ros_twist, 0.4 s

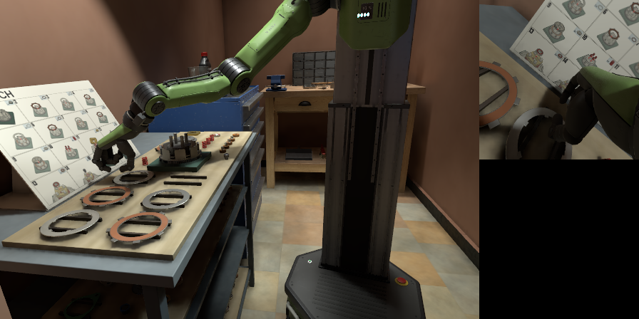R 531 -591 853, 1 -5 -100, 37 -93 5, 11, tips 18 28 107, 18 66 108, 6 44 74, -10 40 66. Base. Camera 1081 26 1121, -86 -40 -31, -40 91 -5

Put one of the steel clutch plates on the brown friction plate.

twist: {linear: {x: -0.001, y: -0.005, z: -0.001}, angular: {x: 0.00, y: 0.00, z: 0.00}}
gripper: {position: 0.011}
thumb: {thumb_x: 0.000, thumb_y: 0.000, thumb_z: 0.000}
index: {index_x: 0.000, index_y: 0.000, index_z: 0.000}
middle: {middle_x: 0.000, middle_y: 0.000, middle_z: 0.000}
ring: {ring_x: 0.000, ring_y: 0.000, ring_z: 0.000}
cmd_vel: {linear: {x: 0.000, y: 0.000}, angular: {z: 0.000}}
